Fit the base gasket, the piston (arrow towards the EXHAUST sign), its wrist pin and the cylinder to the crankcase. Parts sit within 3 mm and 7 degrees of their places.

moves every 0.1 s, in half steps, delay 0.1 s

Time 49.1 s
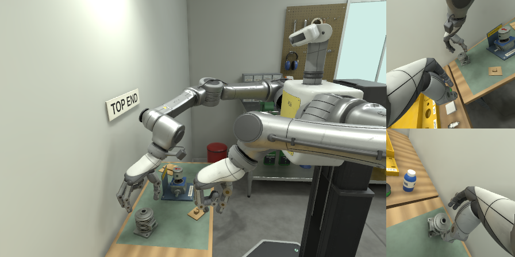C519 R460603382499600499413498451069t512508634i525593636m507594635r489543571e519535474 L511588357500600500600500492006t516466634i517433635m507453580r489457571e601528297

hold
R504498501
hold
hold
L502498502
hold
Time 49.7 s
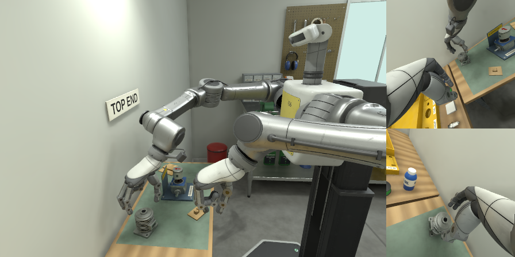C519 R460604382499600499413498451069t512508634i525593636m507594635r489543571e519536473 L511588357500600500600500493006t516466634i517433635m507453580r489457571e601528297

hold
R502494502 L502494502
R502482502e503490493 L502482502e498482500
R503466503e503474493 L502466502e498466498
R503450503e501460496 L503452503e496454501
R505446503e501460496 L503448503e498456500
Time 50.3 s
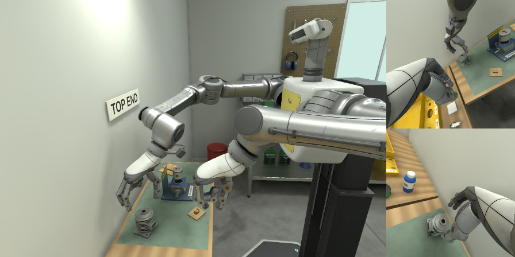C519 R460600382499600499413498451069t512508634i525593636m507594635r489543571e519533473 L511584357500600500600500493006t516466634i517433635m507453580r489457571e601525297

R505454503e503466493 L503454503e496462499
R502456502e503466493 L502456502e498462498
R502456502e503464493 L502454502e498454500
R502458502e503466493 L502458502e498456500
R503462503e501470494 L502462502e496460501
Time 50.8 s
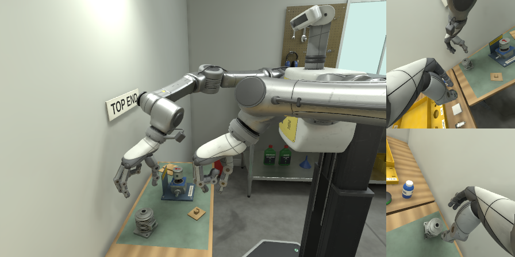C519 R460588382499600499413498451069t512508634i525593636m507594635r489543571e519522474 L511572357500600500600500493006t516466634i517433635m507453580r489457571e601515297

R503460503e501468494 L502460502e496460499
R503460503e501466494 L502460502e496454501
R504466501e502470491 L505468503e496456501
R504480501e502486491 L505482503e496470499
L502492502
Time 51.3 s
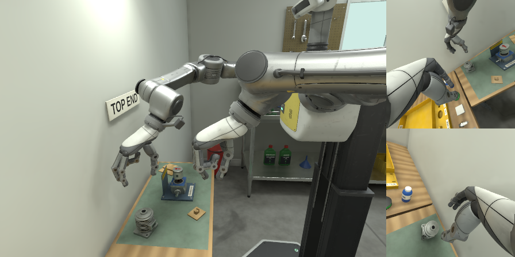C519 R460579382499600499413498451069t512508634i525593636m507594635r489543571e519512473 L511564357500600500600500493006t516466634i517433635m507453580r489457571e601504297

hold
hold
R503496503
hold
Lt499503501i500495502m499500503
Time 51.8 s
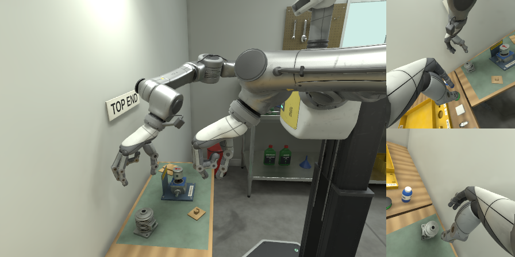C519 R460580382499600499413498451069t512508634i525593636m507594635r489543571e519511473 L511564357500600500600500493006t516466634i517433635m507453580r489457571e601503297

Lt497515502i499481503m499499517
Lt495530502i505467502m498480542
Lt494536499i505466499m499447550
Lt496530496i509474496m499443535
Lm502460513
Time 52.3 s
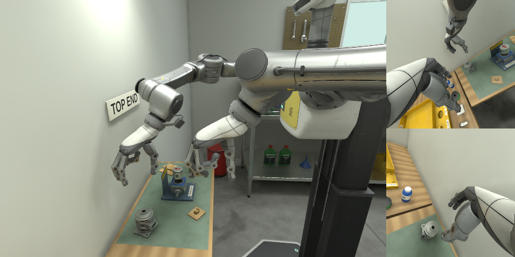C519 R460579382499600499413498451069t512508634i525593636m507594635r489543571e518511474 L511563357500600500600500493074t510499636i521397637m505420631r489457571e601503297

Lt499507498m502479500
hold
Li500499500
Lt500497501i500503501m500502500
R513498512 Lt501494501i500508501m500506501
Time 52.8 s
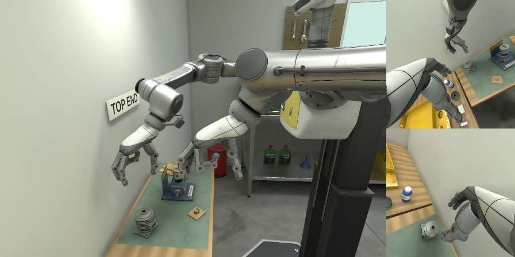C519 R460579382499600499413498451069t512508634i525593636m507594635r489543571e518511474 L511563357500600500600500493104t509510633i526387635m507388635r489457571e601503297

R524500524 Lt501491501i500511501m500509501
R545502546 Lt502489500i500511500m500510500
R567506565 Lt502491500i500510500m500511500
R586510586 L499500506500494500500t501492500i500503500m500505500
R596512596502500498500 L492506510502488500500t500497500i500504500m500504500
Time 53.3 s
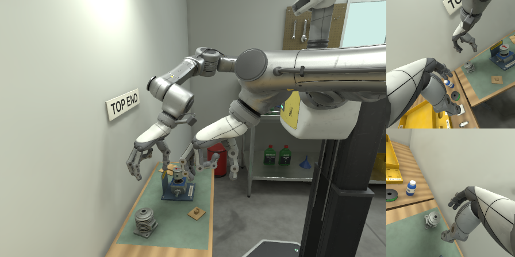C519 R470581392498600498413497451069t512508634i525593636m507594635r489543571e516505484 L511563357500600500600500493077t511496634i526404636m507402636r489457571e601503297

R602512601 L477516515504474501500t500497500m500503500
R602514601 L463526520506460501500t500499500i500501500m500502500
R602514601 L452534525507446503500t500502500
R600516603 L445538528507438505500t500499500i500501500m500501500
R600514601503500495500 L442540533507436505500t500496500i500502500m500503500r500500499
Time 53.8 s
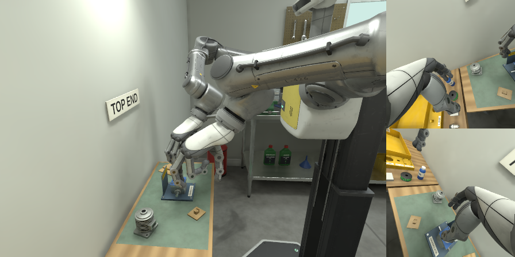C519 R495584417498600498413497451069t512508634i525593636m507594635r489543571e516493505 L502570361499600506597500525072t511494634i526405636m507405636r489457571e583493299

R601514599 L442540533508436507500t500490500i500505500m500505499r500500497
R591512589503500497500 L444540533508434507500t500501500i500500499m500500499r500500501
R578510575 L446540532506434509500t500503500i500499500m500498500r500500501
R557506553 L446540532506436509500
R538504535 L444542533504436509500e379516594
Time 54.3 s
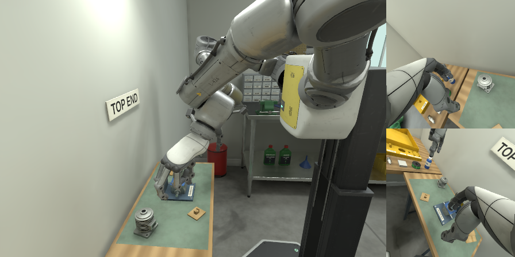C519 R516587438499600499413499451069t512508634i525593636m507594635r489543571e518491521 L487581369489599510568501573068t512491634i526407635m507406635r489457571e544481317

R520502516 L444542533504436511500e390526595
L446540534503436512500
L446538534503436512500
R504500501 L446540534500436510500
L448540532500440510500
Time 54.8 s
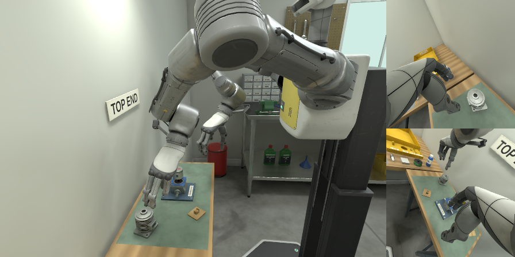C519 R519588441500600500413500451069t512508634i525593636m507594635r489543571e518491523 L471592377476597503517501599069t512492634i526407636m507406635r489457571e518489339

L451540531500444510500
L461536527500456508500
L474532520499468506500
L486528511499482504500
L497524503
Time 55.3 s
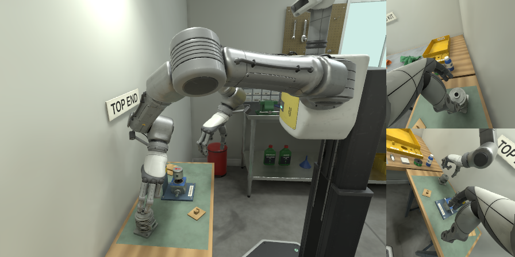C519 R520588441500600500413500451069t512508634i525593636m507594635r489543571e518491523 L460602383471595491476502597069t512492634i526407636m507406635r489457571e505502356

L502516500
hold
hold
hold
hold
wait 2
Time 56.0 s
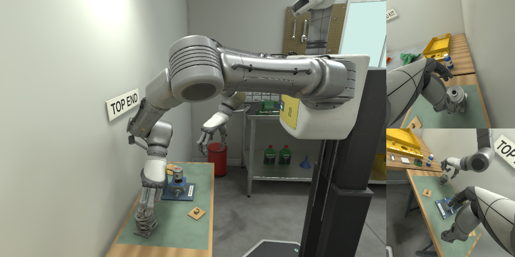C519 R520588441500600500413500451069t512508634i525593636m507594635r489543571e518491523 L460605383471595491476502597069t512492634i526407636m507406635r489457571e504505357

R502500502
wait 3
L502508502
L502522502
L502536502
L502542502
L502536502498500502500
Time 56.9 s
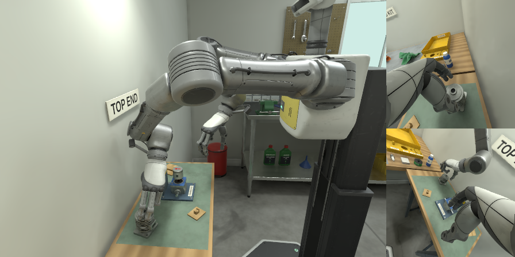C519 R520588441500600500413500451069t512508634i525593636m507594635r489543571e518491523 L460609383471595491476502597069t512492634i526407636m507406635r489457571e504508358

L502526502
hold
L504502501
hold
L502498502
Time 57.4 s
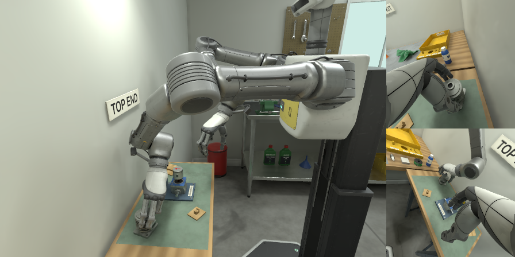C519 R520588441500600500413500451069t512508634i525593636m507594635r489543571e518491523 L460615383470595490476502597069t512492634i526407636m507406635r489457571e503513360

hold
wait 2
Lt500498500i500502500m500504500
Lt501497500i500504500m500505500
Lm500505500
Lt501497500i500504500m500505500
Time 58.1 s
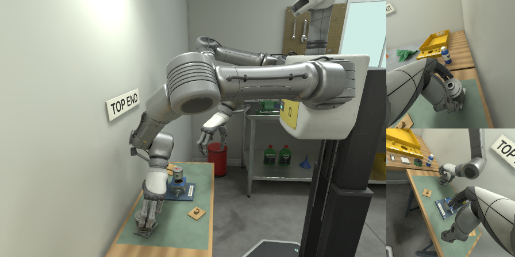C519 R520588441500600500413500451069t512508634i525593636m507594635r489543571e518491523 L460615383470595490476502597064t512490634i526409636m507410635r489457571e503513360

Lt501497500i500504500m500505500
Lt501497500i500505500m500505500
Lt501496500i500505500m500501500
Lt501496500i500505500
Lt500501500i500506500m500499500
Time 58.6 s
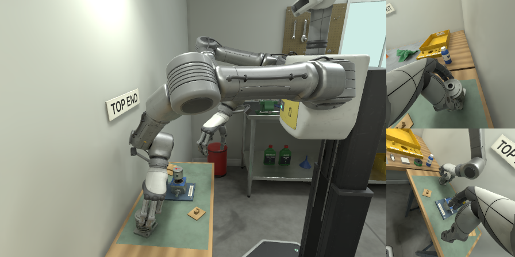C519 R520588441500600500413500451069t512508634i525593636m507594635r489543571e518491523 L460615383470595490476502597054t513486634i526416636m507414636r489457571e503513360

Lt500493499i500504499m500504499
Lt501479496i499510498m500511497r500500497
Lt503465492i498515497m500516496
Lt503464491i498517496m500516495r500500497
Lt503463491i498520496m499519495r500500497
L502488502t503464491r500500497
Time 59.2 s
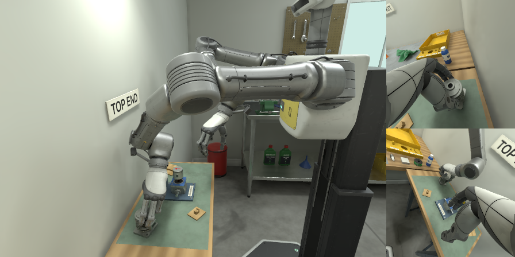C519 R520588441500600500413500451069t512508634i525593636m507594635r489543571e518491523 L460615383470595490476502597050t513483634i526417635m507417635r489457568e503513360

L502474502t503464490r500500497
L503462503500504500500t503463490m500517495r500499497e503474497
L506454507500508500500t503462490i498518496r500499497e505464497
L511452514500522500500t503463490r500499497
L515454523500540500500t503463490
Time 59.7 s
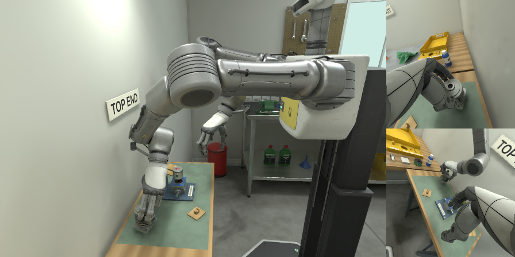C519 R520588441500600500413500451069t512508634i525593636m507594635r489543571e518491523 L460609383470595492478502598050t513484634i526418635m507418635r489456563e504508359

L519460531500556500500t503463490r500499498
L522464536500566500500t503463490i498519496
L523466540500572500500t503463490r500498499
L523466542500574500500t503463490
L523468542500574500500t503463490
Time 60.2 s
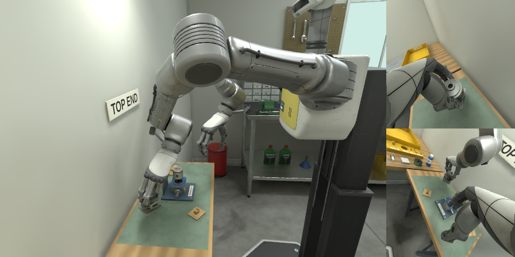C519 R520588441500600500413500451069t512508634i525593636m507594635r489543571e518491523 L464600391470595507527502596050t513484634i526418635m507418635r489454560e508496354

L523470540500574500500t503463490e527460472
L521470540500574500500t503463490
L521468540500574500500t503463490
L519468543500576500500t503463490
L519470543500576500500t503463490e534470468
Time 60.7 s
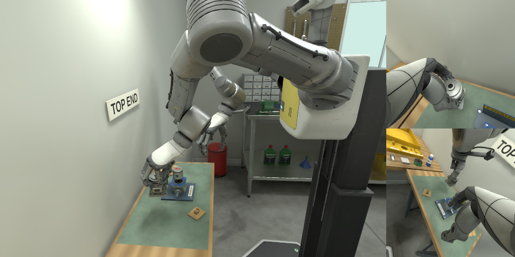C519 R520588441500600500413500451069t512508634i525593636m507594635r489543571e518491523 L470593402480595524580502559050t513484634i526418635m507418635r489453560e515486346

L519470543500574500500t503463490e532468477
L519470543500574500500t503463490e529476475
L519470543502574500500t503463490e526482478
L519470543502576500500t503463490e516476499
L518470547502576500500t503463490e500446545
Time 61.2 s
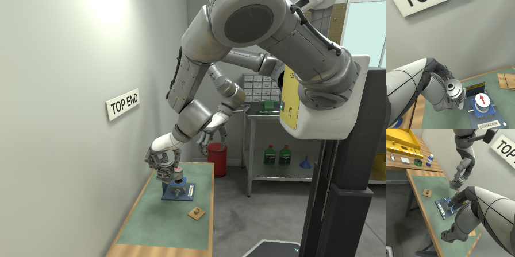C519 R520588441500600500413500451069t512508634i525593636m507594635r489543571e518491523 L475586413500595530600502496050t513484634i526418635m507418635r489453560e523479338

L515468550502574500500t503463490e484414608
L513468550502572502500t503463490e478406644
L509468549503572503500t503463490e480432633
L519480543500568498500t503463490e481466602
L515488533498556498500t503463490e480492570
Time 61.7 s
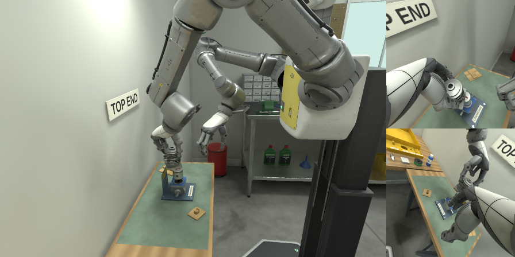C519 R519588442500600500413500451069t512508634i525593636m507594635r489543571e518491524 L480580425518595525576503436050t513484634i526418635m507418635r489453560e522462360

L511504522498540500500t503463490e477510546
L507522513500524500500t503463490e473526524
L503532505t503463490
L503530503500502500500t503463490
L503520503t503463490
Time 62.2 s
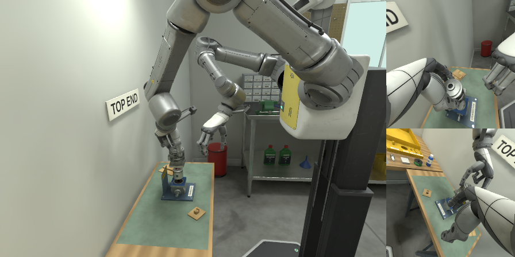C519 R520588441500600500413500451069t512508634i525593636m507594635r489543571e518491523 L483583429526595517552501415050t513484634i526418635m507418635r489453560e517464369

L505508503t503463490
Lt503463490
Lt503463490
Lt503463490
Lt503463490
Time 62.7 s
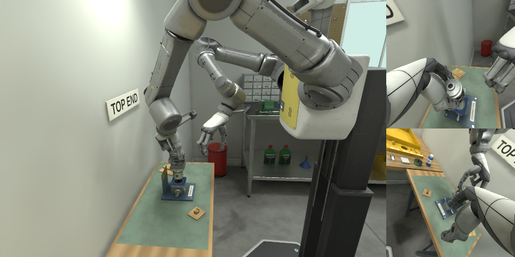C519 R520588441500600500413500451069t512508634i525593636m507594635r489543571e518491523 L483586430526595517552501415050t513484634i526418635m507418635r489453560e515466369

Lt503463490
Lt503463490
Lt503463490
L502500502t503463490
L502502502500502502500t503463490
L502506502t503463490
L502506502t503463490
L503508503t503463490
L503508503498500500500t503463490
